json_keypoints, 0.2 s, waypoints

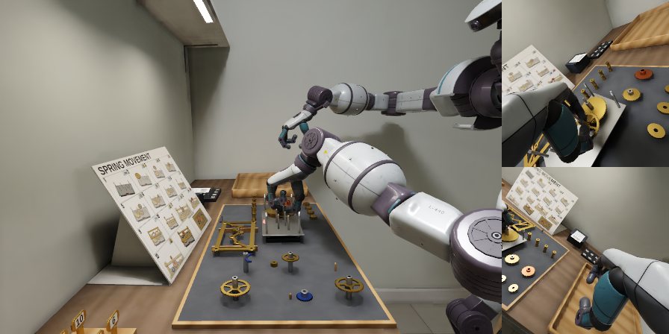R 639 -471 214, 0 -1 -100, 100 9 0, 19, tips 24 31 133, 25 86 135, 9 54 93. L 724 -62 59, 4 -2 -100, -88 48 -5, 1, tips 25 -42 133, 27 -70 136, 8 -55 79. Base. Camera 794 851 357, 3 -99 -16, -100 -2 -3
{"right": {"points": [639.6, -470.1, 333.7, 620.0, -472.5, 213.7, 658.7, -468.9, 213.6], "thumb": [24.1, 30.8, 133.4], "index": [25.3, 85.6, 135.1], "middle": [8.7, 54.3, 92.8]}, "left": {"points": [719.3, -59.0, 179.3, 715.1, -57.1, 59.0, 733.2, -66.9, 60.0], "thumb": [24.6, -41.8, 132.9], "index": [27.1, -70.1, 135.9], "middle": [8.4, -55.4, 78.7]}, "base": [0.0, 0.0, 0.000]}

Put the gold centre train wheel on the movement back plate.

{"right": {"points": [639.2, -470.2, 333.7, 619.6, -472.5, 213.7, 658.5, -469.0, 213.7], "thumb": [24.0, 29.4, 133.2], "index": [25.3, 85.7, 134.9], "middle": [8.7, 54.3, 93.0]}, "left": {"points": [719.5, -58.9, 186.3, 712.7, -55.6, 65.9, 735.6, -68.3, 67.1], "thumb": [24.6, -35.8, 132.9], "index": [26.1, -75.1, 134.9], "middle": [8.4, -54.2, 80.2]}, "base": [-0.1, 0.2, 0.000]}
